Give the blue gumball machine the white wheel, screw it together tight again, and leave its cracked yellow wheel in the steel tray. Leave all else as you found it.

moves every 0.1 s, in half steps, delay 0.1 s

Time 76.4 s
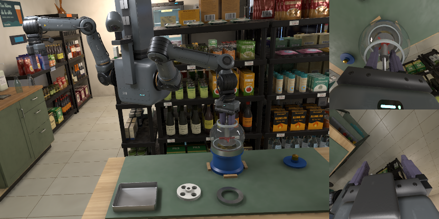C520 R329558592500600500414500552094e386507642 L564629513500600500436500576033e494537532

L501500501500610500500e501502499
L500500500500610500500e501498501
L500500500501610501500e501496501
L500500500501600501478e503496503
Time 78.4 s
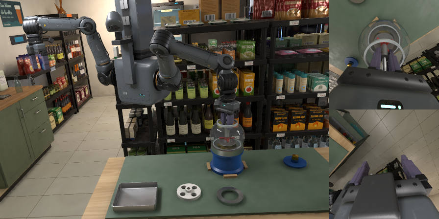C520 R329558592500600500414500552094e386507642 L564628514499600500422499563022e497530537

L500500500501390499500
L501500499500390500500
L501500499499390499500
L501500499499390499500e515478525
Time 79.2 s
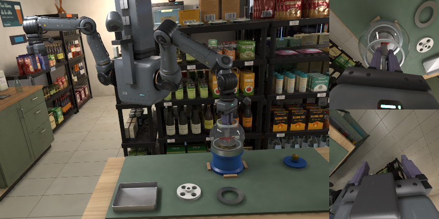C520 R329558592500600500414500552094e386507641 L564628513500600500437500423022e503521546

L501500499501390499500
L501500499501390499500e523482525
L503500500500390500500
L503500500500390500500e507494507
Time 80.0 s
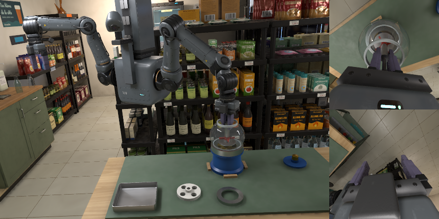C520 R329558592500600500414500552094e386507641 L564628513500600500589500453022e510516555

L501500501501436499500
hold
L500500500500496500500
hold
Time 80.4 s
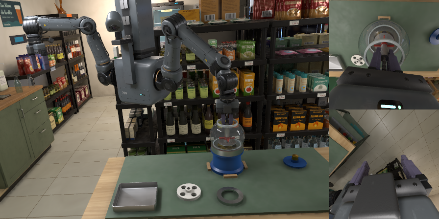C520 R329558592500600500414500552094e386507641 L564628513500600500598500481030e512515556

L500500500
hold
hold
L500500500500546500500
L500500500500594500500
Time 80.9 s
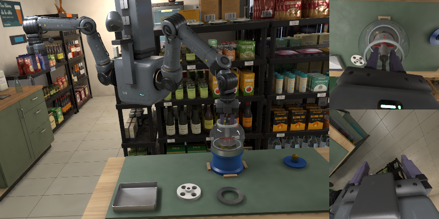C520 R329558592500600500414500552094e386507641 L564628513500600500597500476033e512515556

L500500500500610500500
L500500500500610500500
L501500499500608500500
L500500500500608500500
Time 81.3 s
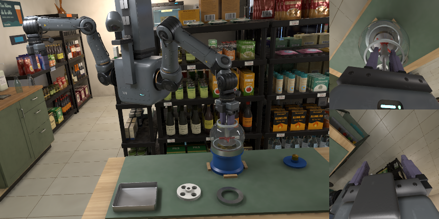C520 R329558592500600500414500552094e386507641 L564628513500600500548500412033e506518551

L500500500500610500500e482516481
L500500500500610500500
L500500500500610500500
L500500500500610500500
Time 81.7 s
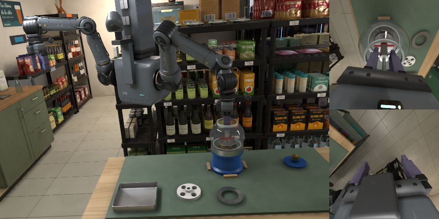C520 R329558592500600500414500552094e386507641 L564628513500600500468500405033e502522546

L500500500500610500500
L500500500500610500500e489518479
L500500500501610501500
L500500500501608501500
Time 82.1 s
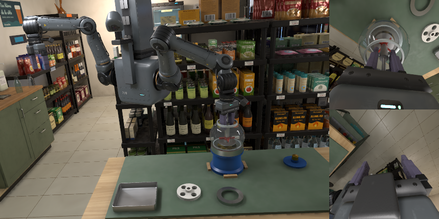C520 R329558592500600500414500552094e386507641 L564628513500600499408500461033e498527540

L500502500500608500500
L500500500500610500500e491522483
L500500500500610500500
L500500500500610500500
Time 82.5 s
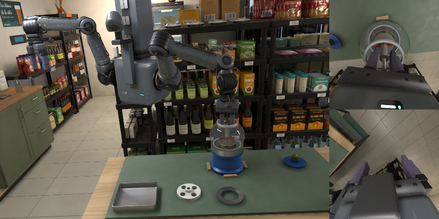C520 R329558592500600500414500552094e386507641 L564628513500600500409500542033e496532536

L500500500501610501500
L500500500501610501500e498520484
L500502500501610501500
L500500500500610500500e500508494
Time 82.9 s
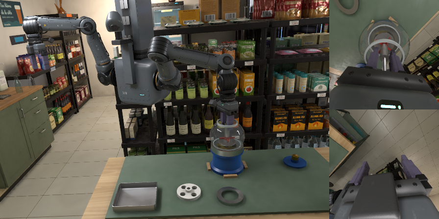C520 R329558592500600500414500552094e386507641 L564628513500600500481499598033e494539531

L500500500499608501500e501498501
L500500500500600500478
L500500500500560500500
L500500500501516501500
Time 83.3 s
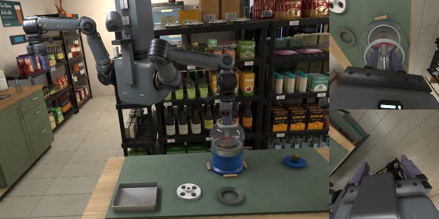C520 R329558592500600500414500552094e386507641 L564628513500600500544500590033e493540530

hold
L500500500500498500500
hold
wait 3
L500500500500454500500e502484510
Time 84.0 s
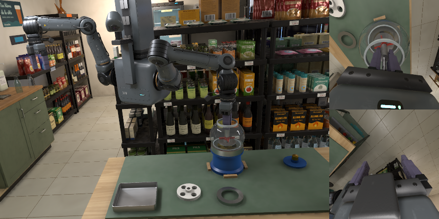C520 R329558592500600500414500552094e386507641 L564628513500600500545500589022e494540530

L500500500500406500500
L500500500500392500500
L500500500499392499500e506476520
L500500500500390500500
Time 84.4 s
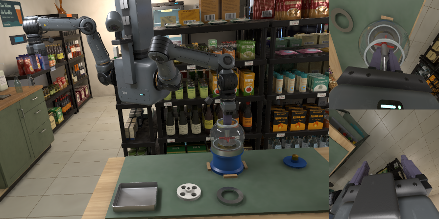C520 R329558592500600500414500552094e386507641 L564628513499600500482500598022e495535533

L500500500500390500500
L500500500501390499500e508476521
L500500500501390499500
L500500500500390500500
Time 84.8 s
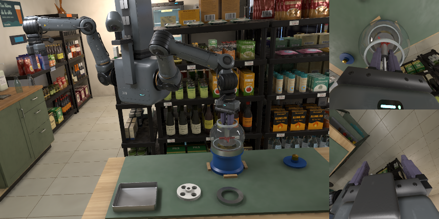C520 R329558592500600500414500552094e386507642 L564628514499600500415500552022e497529538

L500500500500392500500
L501500499500392500500e514476524
L501500499500390500500
L501500499500390500500
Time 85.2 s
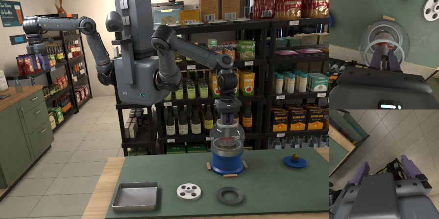C520 R329558592500600500414500552094e386507642 L564628514499600500402499483022e499526541

L501500499501390499500e516478524
L501500499501390499500
L501500499500390500500
L501500499500390500500
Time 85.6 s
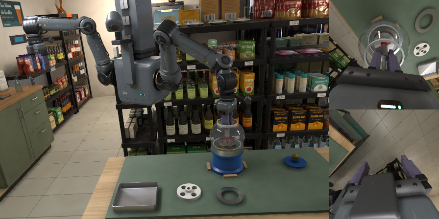C520 R329558592500600500414500552094e386507641 L564628513500600500447500415022e503521547

L501498499500392500500
L501498499501392499500e522480529
L503496500501390499500
L500496500500390500500e507492510
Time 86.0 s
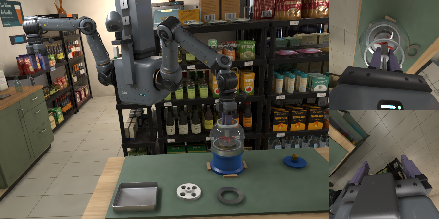C520 R329558592500600500414500552094e386507641 L564628513500600500537500407022e509516554

L500496500499390499500e493500496
L500496500500390497500e496500502
L500496500500398500500
L500496500500438500500
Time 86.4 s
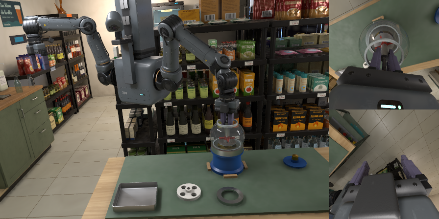C520 R329558592500600500414500552094e386507641 L564628513501600500590499456022e508516554

L500498500500480500500
hold
hold
L500476500
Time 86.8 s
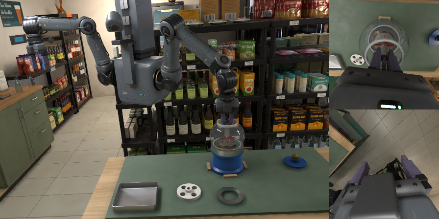C520 R329558592500600500414500552094e386507641 L564627513500600500598500482022e510515555

L500452500
L501424499500504500500
L501404499500510500500
L503402491500512500500
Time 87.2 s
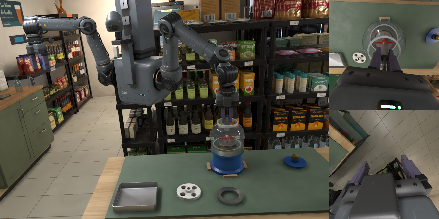C520 R329558592500600500414500552094e386507641 L564615513501600500598500480022e506511563

L506414481500512500500
L513440460501514501500
L521468440501514501500
L525506427500512500500
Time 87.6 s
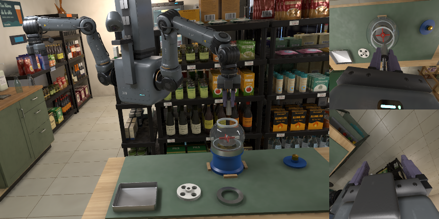C520 R329558592500600500414500552094e386507641 L565599509500600501596500471022e508510566

L524536421499512499500
L524558421497512500500
L526566423497512500500
L525578430500512500500
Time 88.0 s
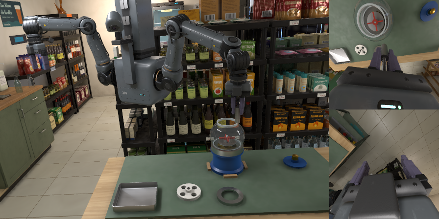C520 R329558592500600500414500552094e386507641 L572607490500600501592500461022e521519551

L522588436500512500500
L519592441499512499500
L519592441499514499500
L518594440499514499500
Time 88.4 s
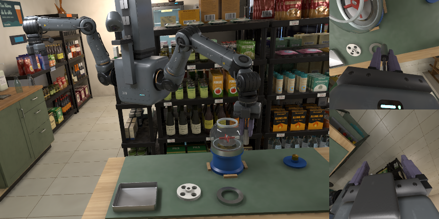C520 R329558592500600500414500552094e386507641 L576624478500600501589500454022e527530541

L519594441497512500500
L518592443497512500500
L518590446499512499500
L514594459499512499500
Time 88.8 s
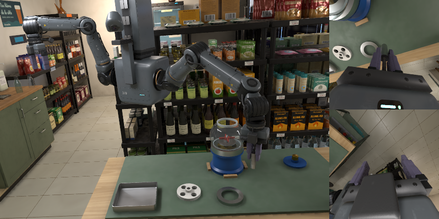C520 R329558592500600500414500552094e386507641 L580644465500600501584500445022e536548530

L509596476499512501500
L504580487499512501500
L503558491499512499500
L501538496499508499500
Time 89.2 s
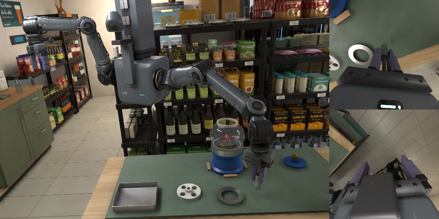C520 R329558592500600500414500552094e386507641 L582665458500600500578500437022e541568524

L501524499
L500512497
L499506499500500500511
L500504500
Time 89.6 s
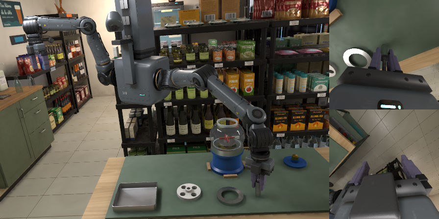C520 R329558592500600500414500552094e386507641 L582669458501600500576500435022e541570523

hold
hold
hold
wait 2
L500478500
